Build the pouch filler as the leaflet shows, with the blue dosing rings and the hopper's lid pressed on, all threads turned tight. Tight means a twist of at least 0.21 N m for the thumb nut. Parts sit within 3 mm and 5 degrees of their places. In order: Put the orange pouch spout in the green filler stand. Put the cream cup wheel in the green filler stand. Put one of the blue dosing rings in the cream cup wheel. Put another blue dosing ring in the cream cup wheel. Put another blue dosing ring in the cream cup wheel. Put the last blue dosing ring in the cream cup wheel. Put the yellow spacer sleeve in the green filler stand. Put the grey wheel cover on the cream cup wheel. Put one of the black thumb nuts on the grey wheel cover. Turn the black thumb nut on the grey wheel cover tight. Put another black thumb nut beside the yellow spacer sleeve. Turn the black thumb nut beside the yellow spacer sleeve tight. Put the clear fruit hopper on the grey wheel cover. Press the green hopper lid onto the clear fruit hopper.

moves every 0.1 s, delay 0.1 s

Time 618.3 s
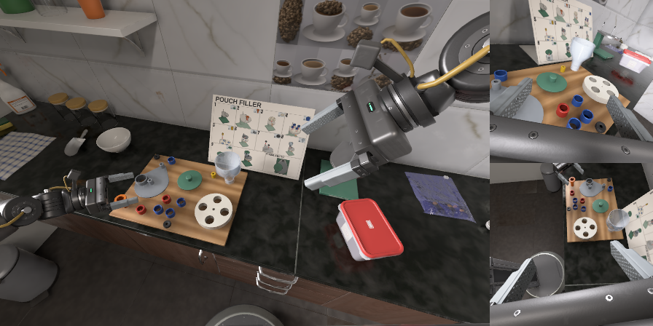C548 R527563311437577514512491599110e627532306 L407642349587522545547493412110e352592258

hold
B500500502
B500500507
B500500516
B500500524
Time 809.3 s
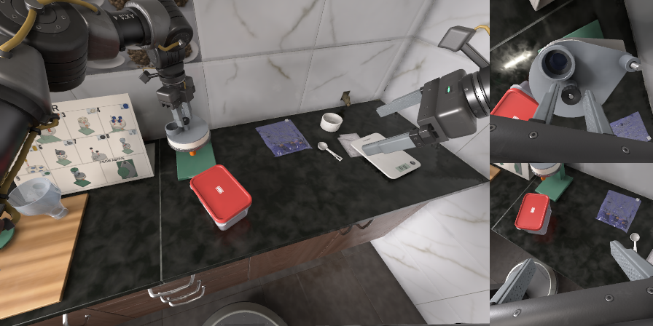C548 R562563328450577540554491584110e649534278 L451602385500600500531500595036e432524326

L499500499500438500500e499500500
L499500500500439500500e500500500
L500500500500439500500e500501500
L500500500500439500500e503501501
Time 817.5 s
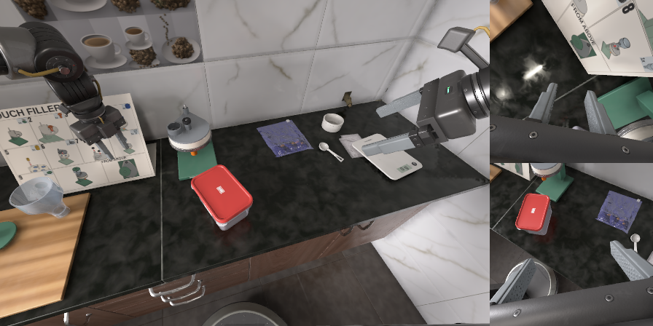C548 R562563328450577540554491584110e649534278 L403611359501600500552499585042e378523305

B500500558
L496500499 B500500567
R498499500 L498500499 B500500574
B500500575
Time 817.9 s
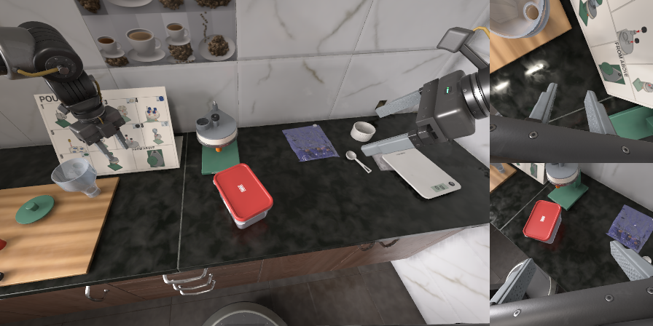C548 R562563328450577540553491584110e649534278 L403611358501600500552499585042e378522305

B500500573
R500500500 B500500567
B500500559
B500500546
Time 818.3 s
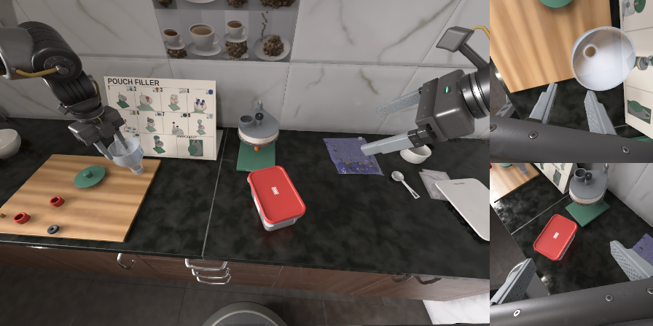C548 R562563328450577540554491584110e649534278 L403611358501600500552499585042e378523305

R502500499 B500500531
L502499501 B500500515
R503500499 L503499501
hold
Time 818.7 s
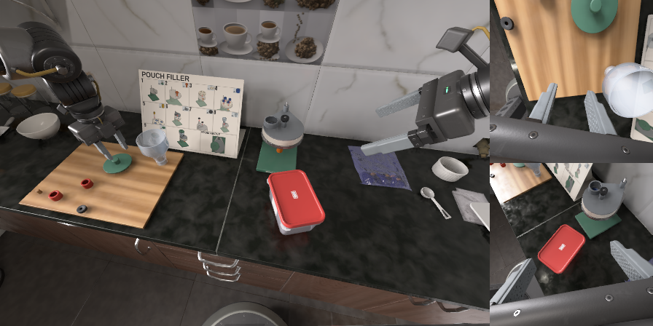C548 R562563328450577540554491584110e649534278 L403611359501600500552499585042e379523305

hold
hold
hold
L495498497500498500500
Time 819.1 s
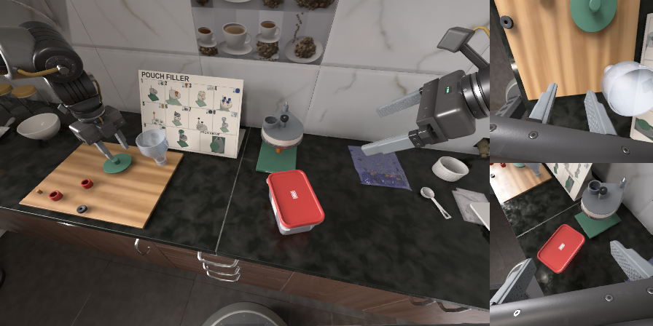C548 R562563328450577540554491584110e649534278 L403611359501600500552499585042e378523305

L491497492500496500500
L480502485500492500500
L471511478500489500500
L463520472500486500500
